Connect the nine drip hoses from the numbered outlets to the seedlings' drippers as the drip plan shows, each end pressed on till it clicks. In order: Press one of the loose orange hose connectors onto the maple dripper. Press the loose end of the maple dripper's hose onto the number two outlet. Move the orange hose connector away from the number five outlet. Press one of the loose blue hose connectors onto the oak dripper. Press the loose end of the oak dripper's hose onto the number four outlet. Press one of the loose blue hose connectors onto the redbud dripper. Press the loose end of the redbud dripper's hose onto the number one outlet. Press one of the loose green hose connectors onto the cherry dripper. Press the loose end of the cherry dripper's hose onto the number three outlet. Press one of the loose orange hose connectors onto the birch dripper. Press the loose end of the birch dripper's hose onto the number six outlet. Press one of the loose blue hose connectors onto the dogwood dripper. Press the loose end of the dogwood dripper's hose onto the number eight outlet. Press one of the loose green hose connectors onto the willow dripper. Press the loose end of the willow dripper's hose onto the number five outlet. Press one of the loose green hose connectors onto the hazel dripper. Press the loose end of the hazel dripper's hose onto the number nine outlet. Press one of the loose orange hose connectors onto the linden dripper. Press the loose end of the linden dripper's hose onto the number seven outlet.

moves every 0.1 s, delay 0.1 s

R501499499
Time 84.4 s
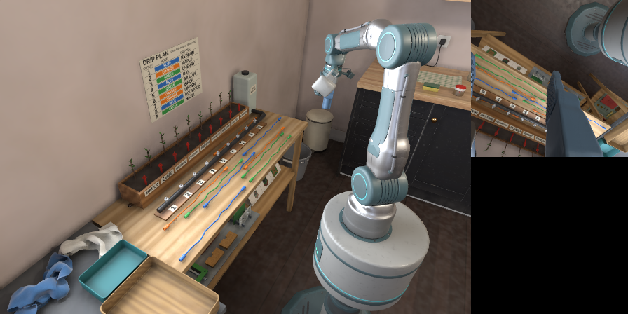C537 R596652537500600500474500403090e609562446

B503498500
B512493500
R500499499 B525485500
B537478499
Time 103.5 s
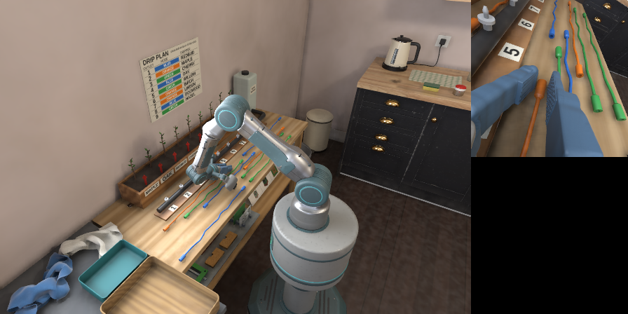C537 R494748558555545570581490443018e499635496

hold
hold
R500501498
hold
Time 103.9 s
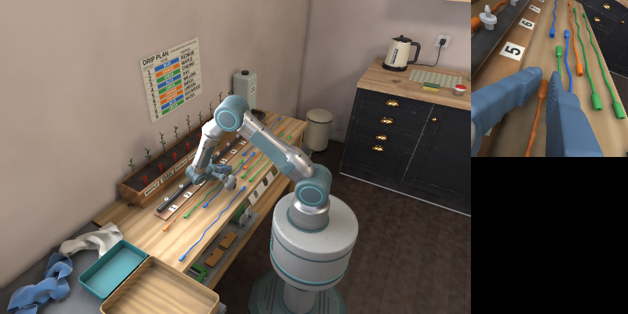C537 R493748558555545570581490443012e499635495

hold
R501499499500500500500
hold
hold
hold
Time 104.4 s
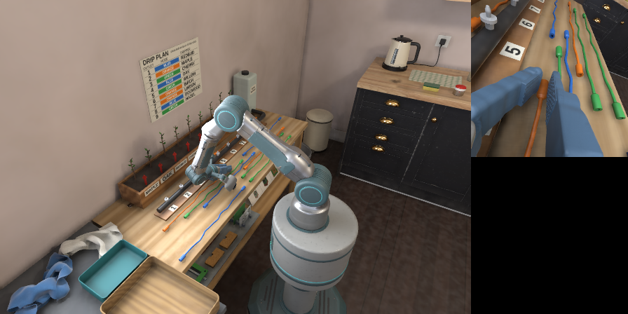C537 R493748558555544570581490443012e499635495

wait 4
R501499499500500500514
R501499500500500500512
hold
hold
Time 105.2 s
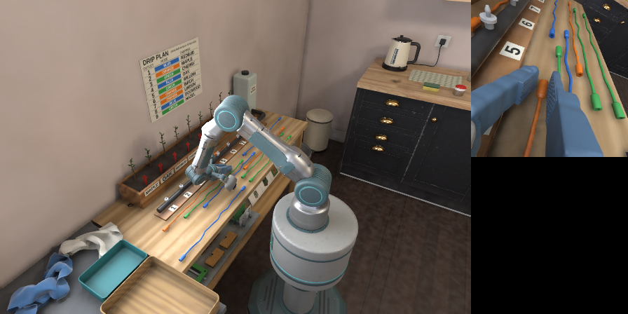C537 R493747557556544570581490443023e499635495

R500499501
R499494500
R499489499500499500500
R500485499
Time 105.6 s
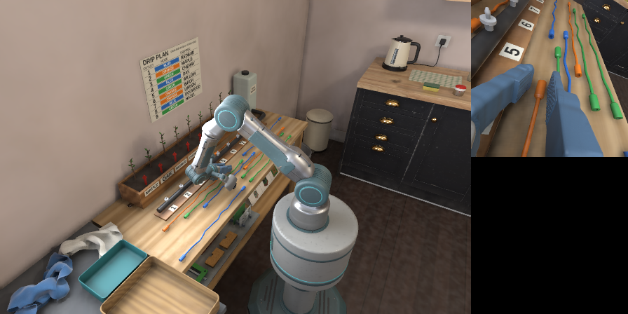C537 R493746557555544571581489443024e500634495

R501486498
R501491499
hold
hold
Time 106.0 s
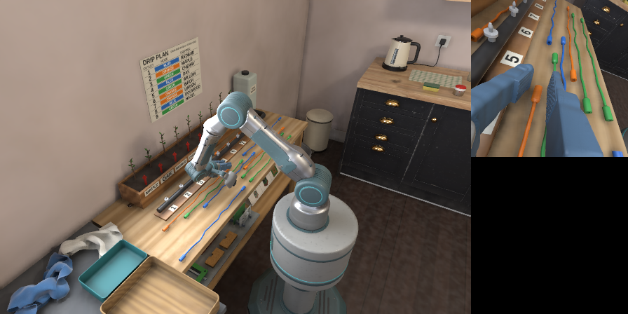C537 R493742557555544571582489443024e502631494

R501499499
hold
hold
R501498499
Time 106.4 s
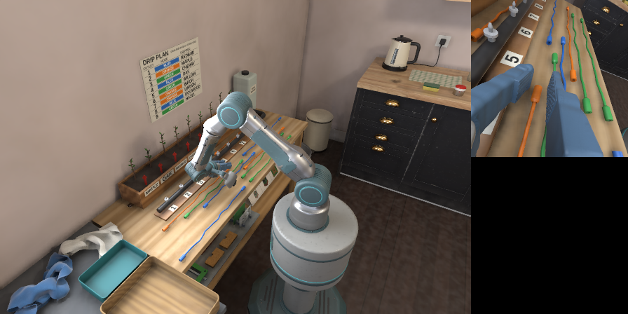C537 R493742557555544571582489443024e502631494

hold
hold
hold
hold
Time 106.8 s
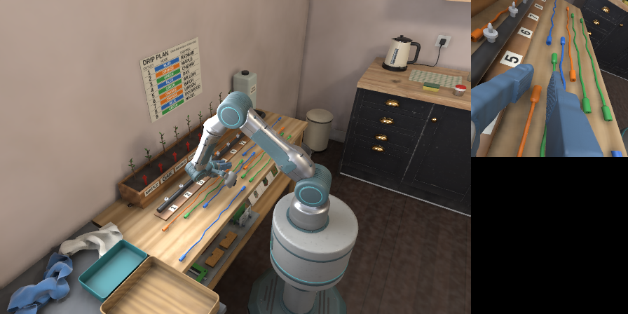C537 R493742557555544571582489443024e502631494

R504501507500500500494
R508503516
R510505522500501500500
R509505521
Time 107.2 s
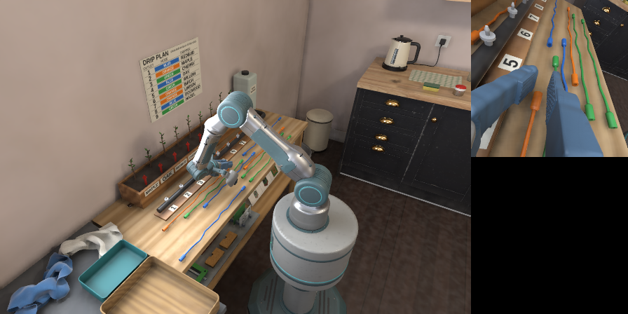C537 R495743562555544570581489443018e502632497

R506507513500501501500
R504508505
R503507500500500500500
R504505498
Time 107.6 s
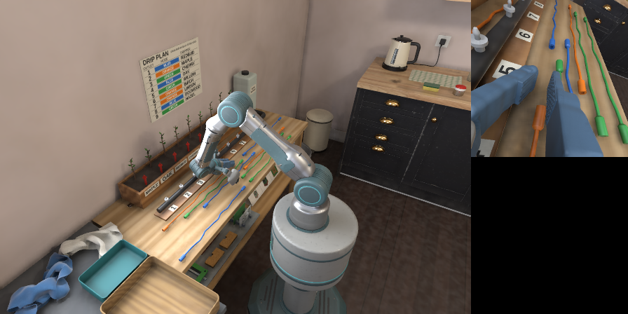C537 R497747566556545570581489442018e502634501

R506503495
R508501494
R507500495
hold
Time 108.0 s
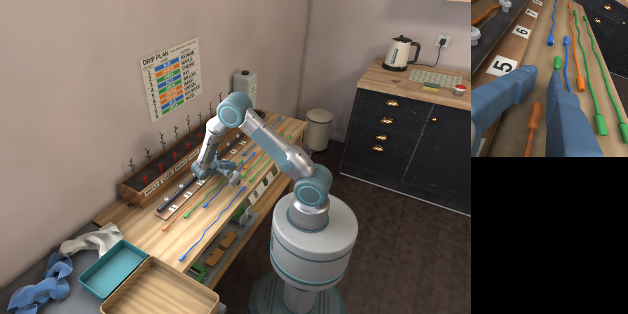C537 R499748565555545570581490442019e502634500

hold
hold
R500500495
R497500491
R494500488
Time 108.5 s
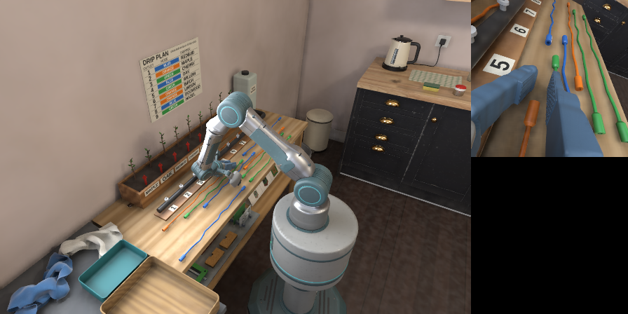C537 R499748564556544570581490442019e501634500

R491500487
R491500487499500500500
R491500488
R492501490
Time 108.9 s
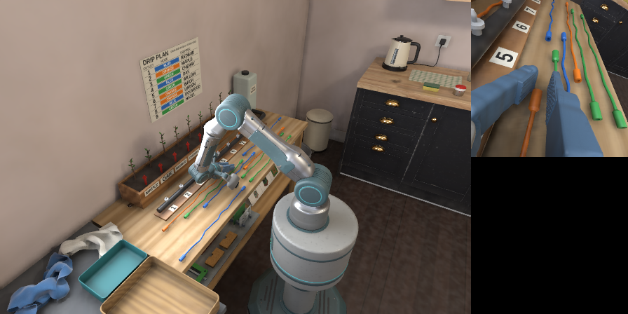C537 R496748560557544570580490441018e499635497

R493501491
R494501492
R493502492
hold
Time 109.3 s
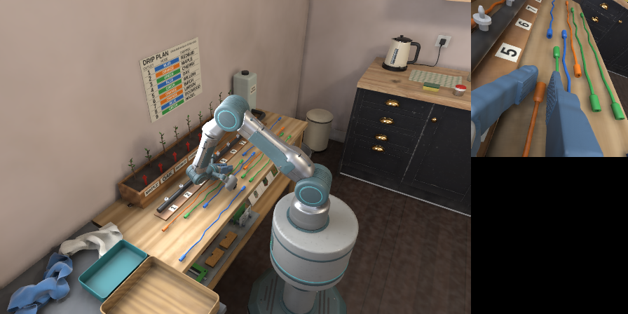C537 R494748558557544570580490441018e499635496

R496502495498499500482
hold
hold
hold
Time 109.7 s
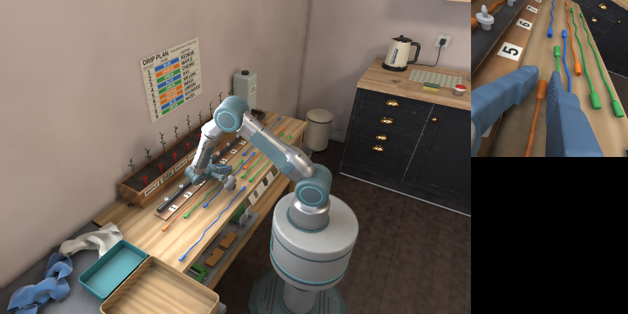C537 R493748557557543570580489441013e498636495

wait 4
R501499499500500500500
hold
hold
hold
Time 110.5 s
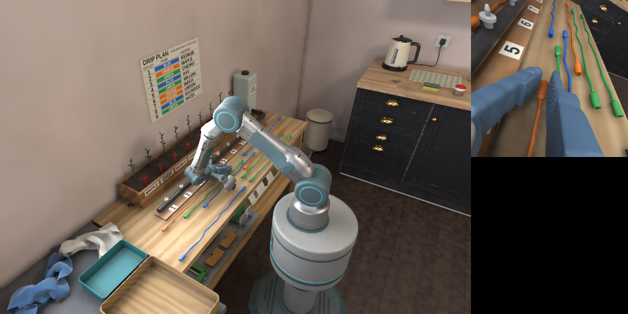C537 R493748557557543570580489442013e498636495

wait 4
R501499500500500500514
R501499500500500500511
hold
R500499500
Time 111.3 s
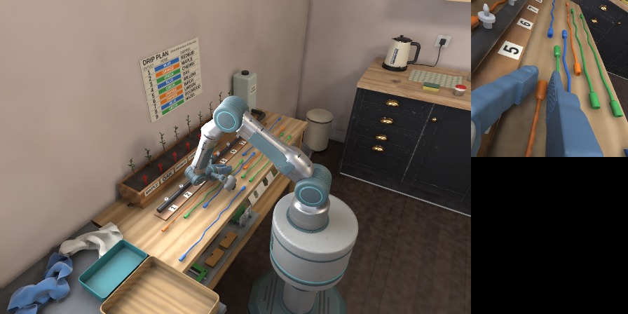C537 R493747557557543570580489442023e498636495

R500499501
R499495499499500502500
R498490497
R498486497
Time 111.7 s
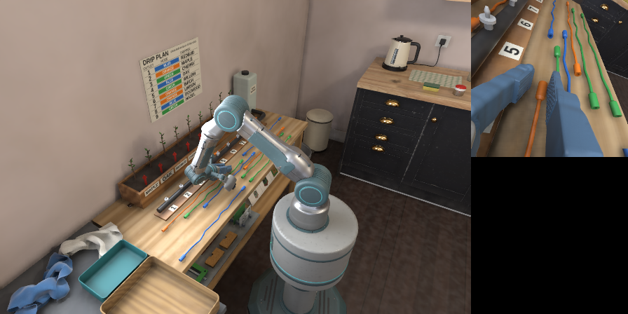C537 R493746557556545569581489442024e500634494

R499486497500500501500
R500491499
hold
hold
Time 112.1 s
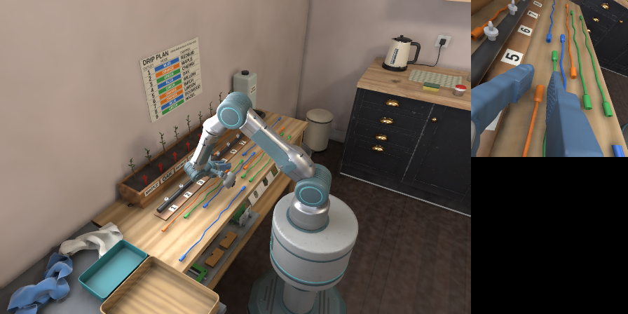C537 R492742556556546569581490442024e501631493

hold
R501503499500500500494
R501508498500500499500
R501510498
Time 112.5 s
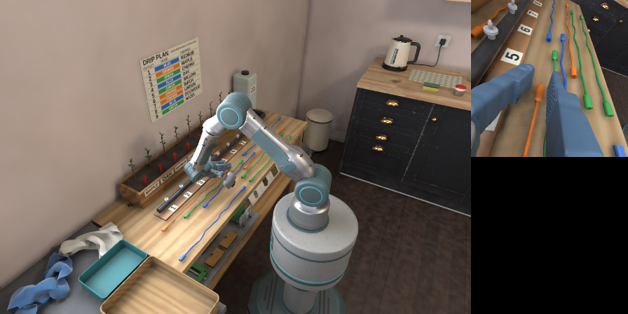C537 R492744556556545569581490442018e500633494

R501509498501499499500
R501508499
R501506499
R501503499
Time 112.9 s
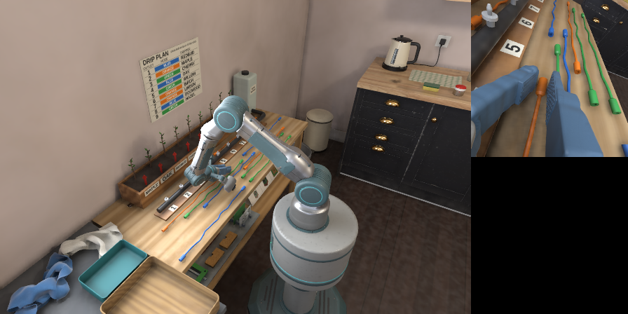C537 R492748556556544570581489442018e498635494

hold
hold
R501501499499500500491
R501501499499500500491
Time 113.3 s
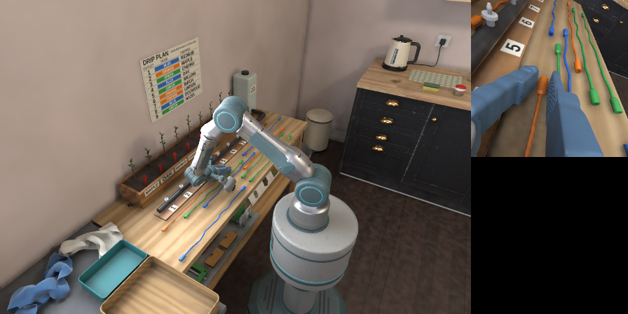C537 R492748556556544570581490442017e498636494

R501501499499500500491
R502501499500500500494
R502501499500500500494
R502501499499500500494
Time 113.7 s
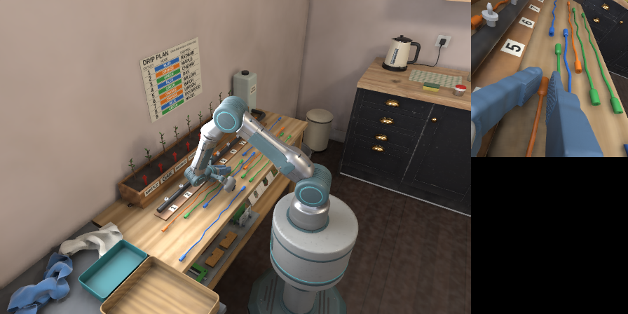C537 R492748556556544571581490442012e498636494

hold
hold
R502491498
R501480495498501501500
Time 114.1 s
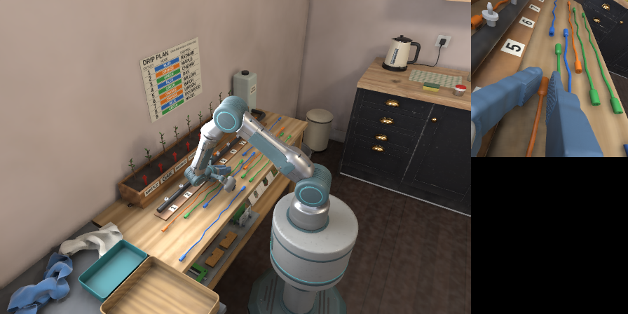C537 R492747555556544570581489442012e498635494

R501467486495502505500
R501460476491503509500
R501457467488503512500
R499457463486504513500
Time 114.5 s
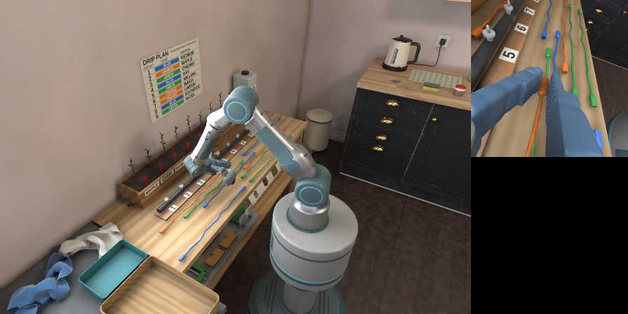C537 R492735549553555565581491441012e507624490

R499457462485504513500
R499457463485504513500
R499458463485504514500
R499458462484504514500
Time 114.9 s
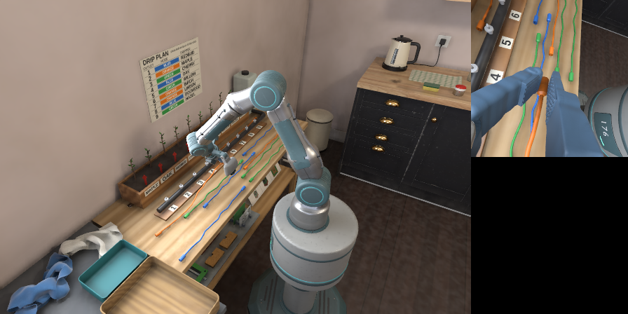C537 R492717534543575550579494439012e529607481

R498458462484504514500
R498458463485504514500
R498458463485504513500
R498457462484504513500
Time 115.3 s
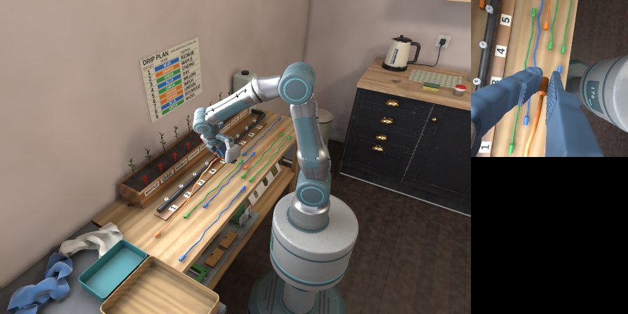C537 R491699517526592528577497436012e555597472

R498456462484504514500
R497456462484504514500
R494459463484504514500
R487465465484504513500
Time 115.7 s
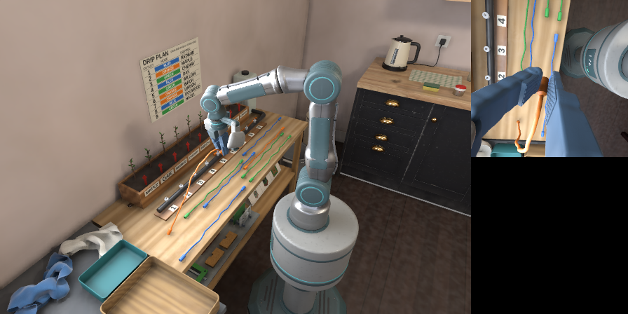C537 R490683503511599509574498433012e568595468

R477475468484504513500
R466485471485503514500
R456499477486503513500
R450512484488503511500
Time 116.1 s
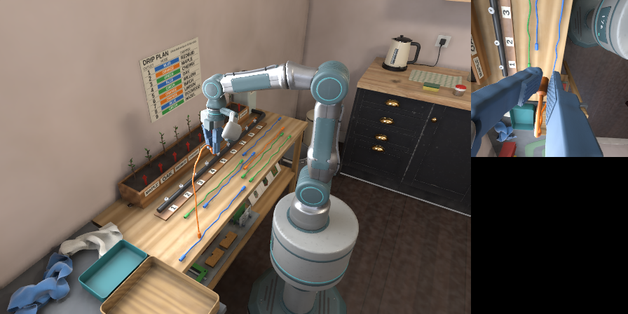C537 R477675490490599487571498430012e571595468

R447522491490503509500
R447526496491502509500
R448527498492502508500
R449527500493502508500
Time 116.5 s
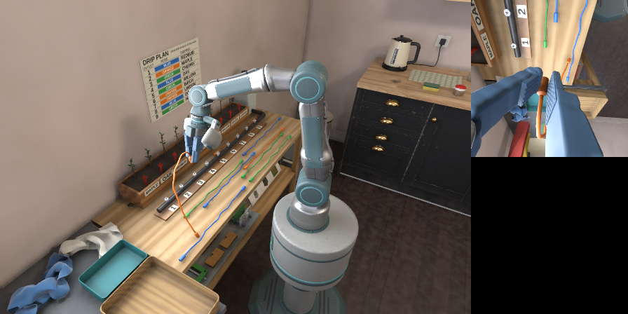C537 R455685487480595475570496428012e554597473

R448526503494502507500
R448525508495502506500
R448523513496501505500
R449521518496501505500
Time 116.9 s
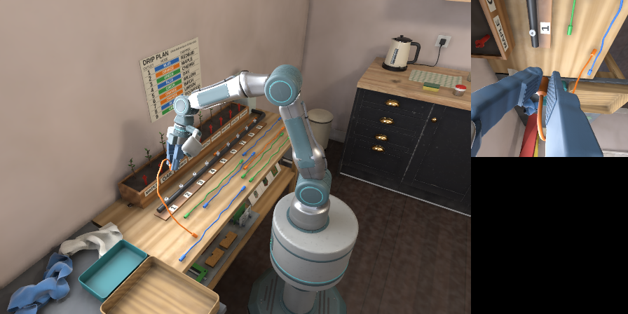C537 R436694489473591469569496428012e540602478

R450517523
R452515528
R454514530
R458515529
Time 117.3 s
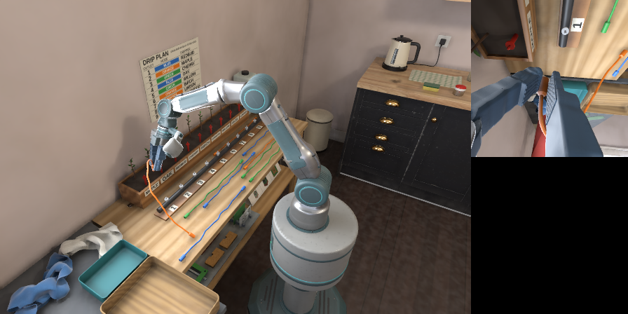C537 R414702500470589466569495428012e518615489

R467518524
R477521517
R488522509
R494520504
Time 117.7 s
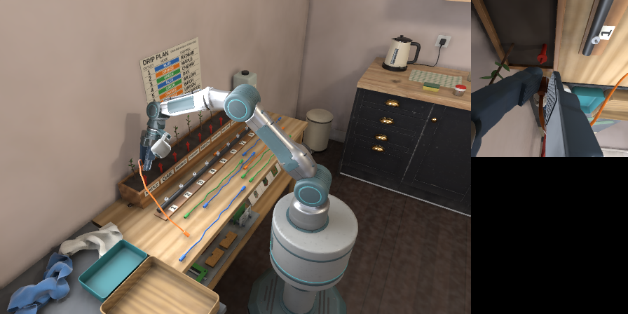C537 R404709508470589466569496427012e509624494

R499512501
hold
hold
hold
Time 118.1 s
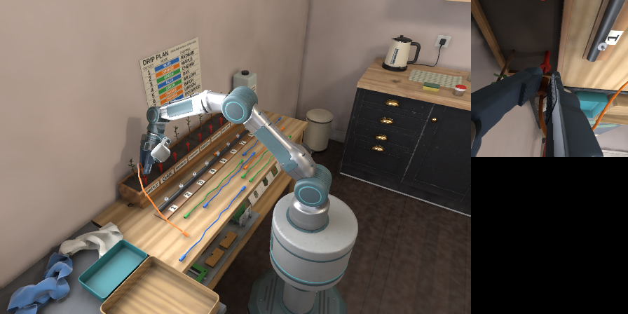C537 R403713509469589467568496427012e506627495

hold
hold
hold
hold
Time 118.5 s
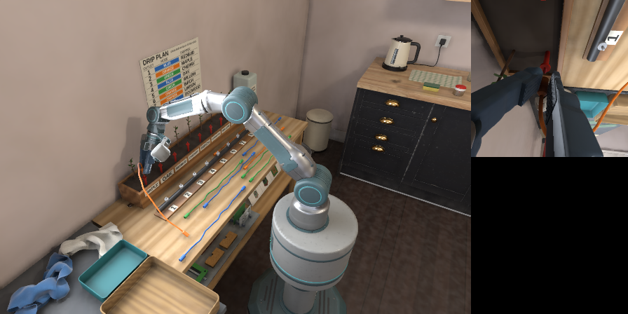C537 R403713509470589467568496427012e506627495

hold
R500499499
R500501500
R500503500499500500500
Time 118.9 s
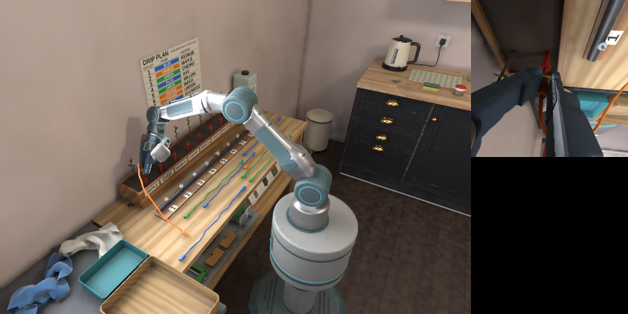C537 R403713509470589467568496427012e506627495

R500504500
R500504500
R500505499
R501505499
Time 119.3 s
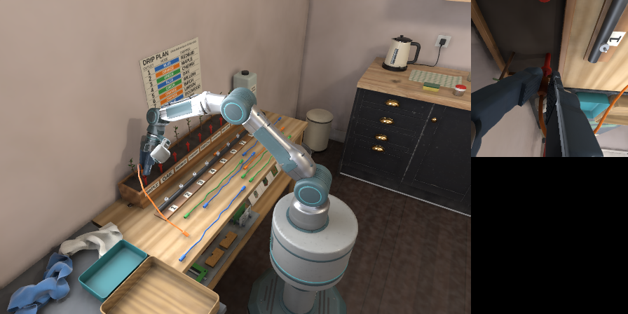C537 R402716509470589466568495427012e505628495

R501505499
R501505499
R500506499
R501506499
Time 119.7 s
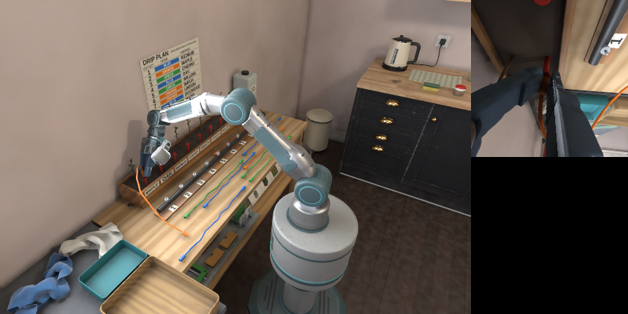C537 R402718509469589466568496427012e505628496

R500508499
R500509499
R500510499
R500510499
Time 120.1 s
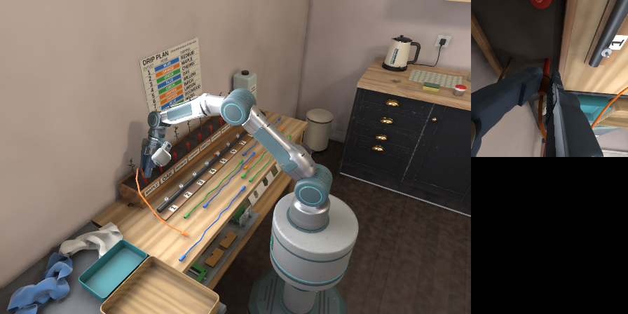C537 R402719509469589466568496427012e504629496

R500499499500500500500
R500499499500500499500
hold
hold
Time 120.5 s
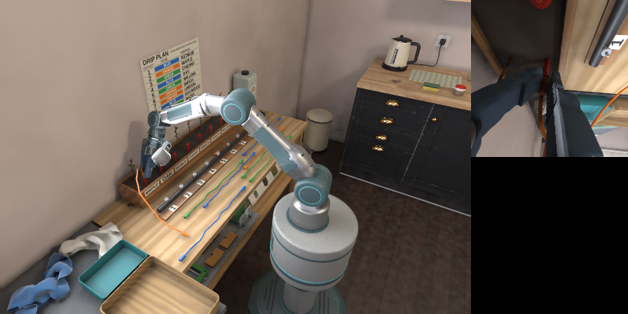C537 R402719509469589465569495427012e504629496

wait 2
R500499499501501499500
R500498499
R500497499
hold
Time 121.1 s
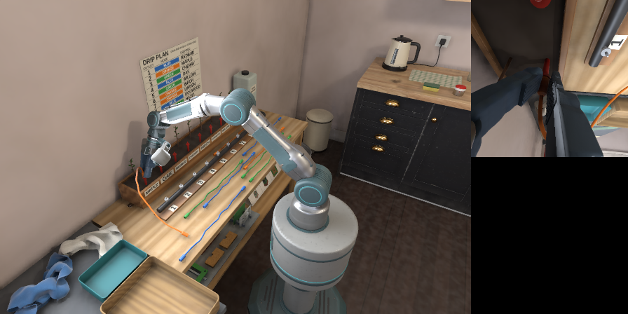C537 R402719509470589466568495427012e504629496

hold
R500497499500500501514
R500497499500500501512
hold
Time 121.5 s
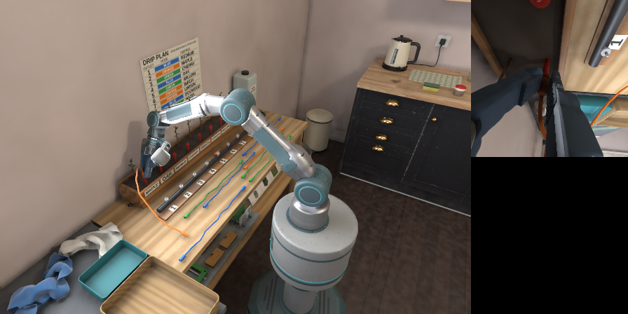C537 R402719509470589466568495427012e504629496

R500497499500500500500
R504496502
R512494508
R521493507501502498500
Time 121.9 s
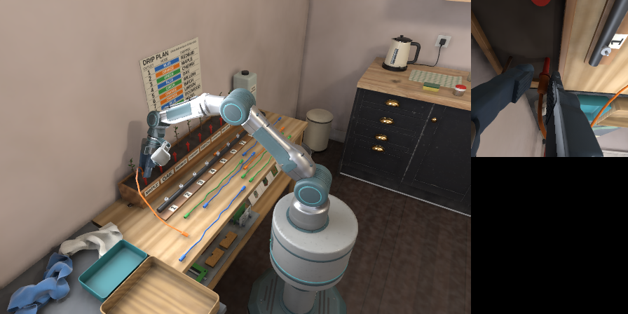C537 R403718509470589466568495427024e506628496

R527496498502504494500
R529500484503507489500
R528505473503509485500
R527507467504510483500
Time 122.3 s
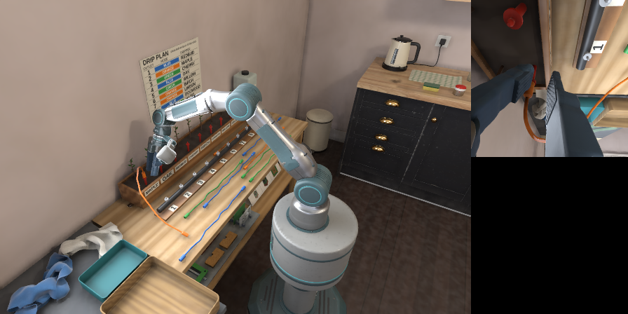C537 R413718507477593470562490422024e511622491

R527507465504510483500
R527506466504511483500
R527506467504511483500
R526507467504511482500
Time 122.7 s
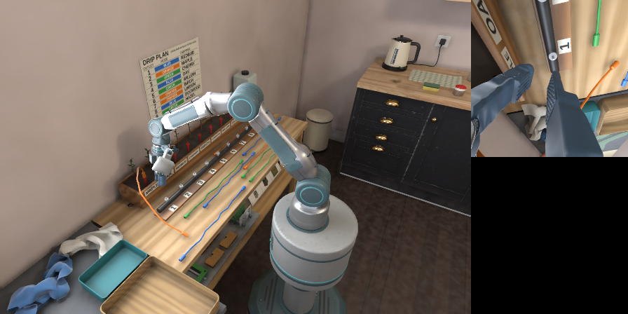C537 R424721493495597478545482413024e511619483

R525507467503510483500
R526506467503510483500
R526506467503511483500
R526506467504511483500
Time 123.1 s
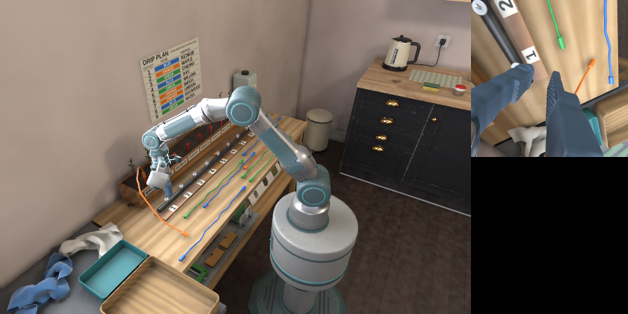C537 R434724480515597482526478406024e508620476

R526506467503510483500
R527505466503510483500
R527505466503511483500
R526508466503511483500
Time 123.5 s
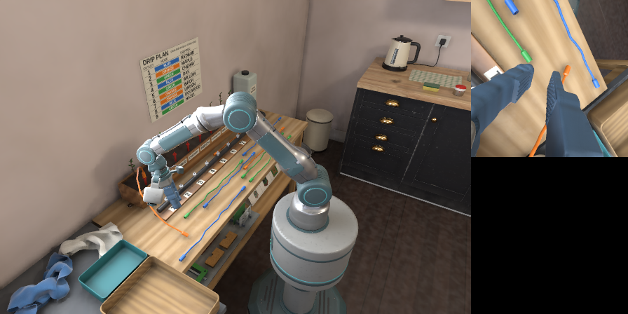C537 R443727468533593483509479403024e506622472

R524511468503510484500
R519516472503509485500
R513522478502508488500
R507525486501506491500
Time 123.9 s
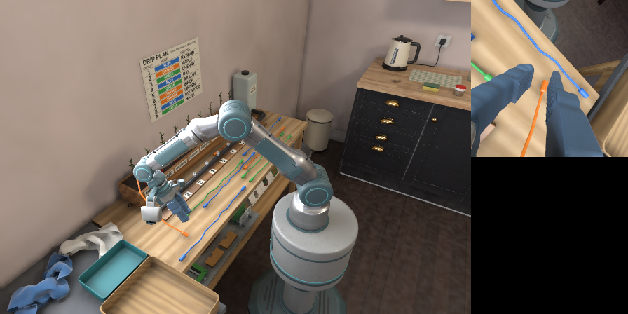C537 R452732454550584482490485402024e501627466

R502523493501504494500
R500516498
R500507499500501499500
hold
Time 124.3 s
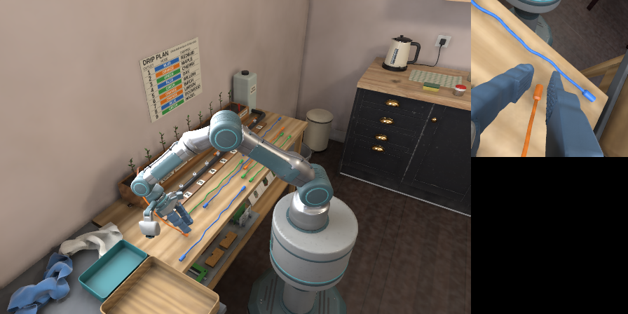C537 R453741450557579480483488402024e494634464

hold
R501499501
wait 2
R502499502
R502499503
